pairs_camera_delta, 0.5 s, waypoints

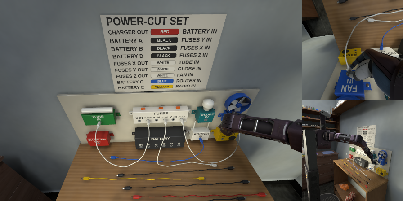R 417 126 694, 70 -25 67, -25 79 56, 1, tips 14 29 104, 13 49 105, 6 38 53, -9 36 47, -18 35 42. Base. Head -8 38. Camera 1517, 0 -79 -61

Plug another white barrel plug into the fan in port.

position x=+0 y=-9 z=+5 rotation rx=-4.4 ry=-0.9 rz=-1.2 grip=-1 thumb thumb_x=+3 thumb_y=+32 thumb_z=-18 index index_x=+7 index_y=-31 index_z=-19 middle middle_x=+0 middle_y=-1 middle_z=+1 ring ring_x=+0 ring_y=+0 ring_z=+0 little little_x=+1 little_y=-1 little_z=+1 | base forward=+0 left=+0 turn_left=+0.0
